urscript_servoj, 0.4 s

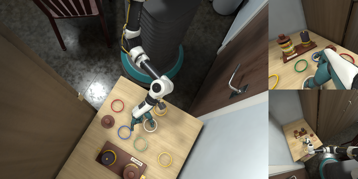R joints 13 23 93 -30 -84 129, 486 -513 55, 63 -30 -71, -43 -90 0, 57, tips 15 -2 125, 15 96 126, 6 43 74, -10 40 66, -21 39 60. Torso joints 327. Base. Camera 516 -596 1080, -19 15 -97, 59 81 1
servoj([0.2202, 0.3932, 1.6158, -0.5237, -1.4624, 2.2534])
rq_move(103)
set_thumb([0.015, -0.002, 0.125])
set_index([0.015, 0.096, 0.126])
set_middle([0.006, 0.043, 0.074])
set_ring([-0.010, 0.040, 0.066])
set_little([-0.021, 0.039, 0.060])
set_torso([0.327])
set_base([0.000, 0.000, 0.0000])

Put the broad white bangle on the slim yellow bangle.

servoj([0.2051, 0.2660, 1.6251, -0.6399, -1.4325, 2.2410])
set_index([0.015, 0.097, 0.125])
set_little([-0.021, 0.039, 0.059])
set_base([0.000, 0.000, 0.0002])
